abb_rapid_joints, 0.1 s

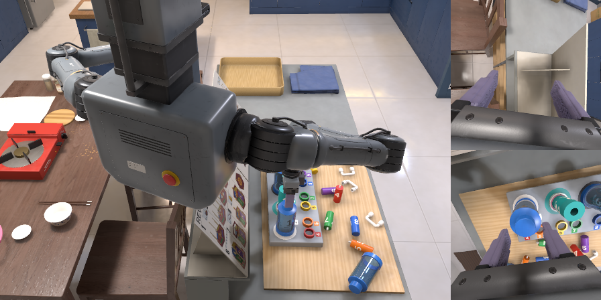R joints 63 49 -96 114 -72 -26 -141, 345 -224 226, 0 0 -100, 92 39 0, 57. L joints 76 63 -86 96 -48 -12 -46, 609 327 389, 52 -22 -83, 19 -91 36, 94. Torso joints 665. Base. Camera -638 -470 1304, 68 34 -65, 43 -90 -2
T_ROB_R: MoveAbsJ [63.4,49.3,-96.1,114.3,-72.3,-26.3,-140.9], vmax, fine, tool0;
T_ROB_R: g_MoveTo 57.2;
T_ROB_L: MoveAbsJ [75.9,62.7,-85.7,96.3,-47.9,-11.9,-45.8], vmax, fine, tool0;
T_ROB_L: g_MoveTo 94.0;
Set_torso [665.3];
Set_base [0.0,0.0,0.0];

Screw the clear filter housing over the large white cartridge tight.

T_ROB_R: MoveAbsJ [61.1,48.4,-97.0,111.3,-69.2,-27.7,-143.8], vmax, fine, tool0;
Set_base [0.1,0.0,0.0];
